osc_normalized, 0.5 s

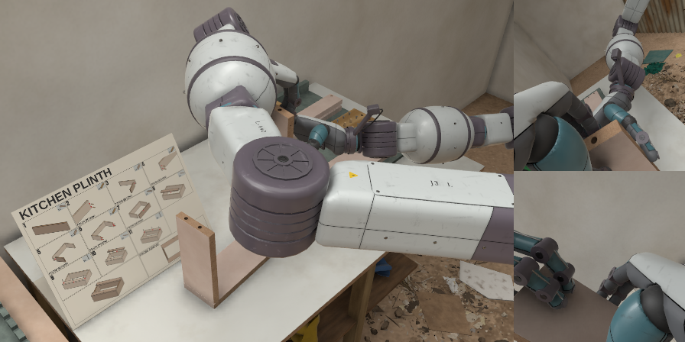R 676 22 322, 30 95 -1, 95 -30 -1, 93, tips 21 -1 154, 33 113 154, 9 113 154. L 678 30 399, 0 1 -100, 31 95 1, 29, tips 22 -35 152, 30 -83 154, 6 -85 154. Base. Camera 189 902 1078, 40 -66 -63, -85 -52 0

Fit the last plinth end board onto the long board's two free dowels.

[0.000, 0.000, 0.000, 0.000, 0.000, 0.000, -0.31, 0.000, 0.000, 0.000, 0.000, 0.000, 0.000, 0.000, 0.000, 0.000, -0.003, 0.006, -0.215, 0.000, 0.000, 0.000, 0.63, 0.006, -0.071, -0.012, -0.002, 0.042, -0.009, 0.000, 0.025, -0.006, 0.000, 0.000, 0.000]
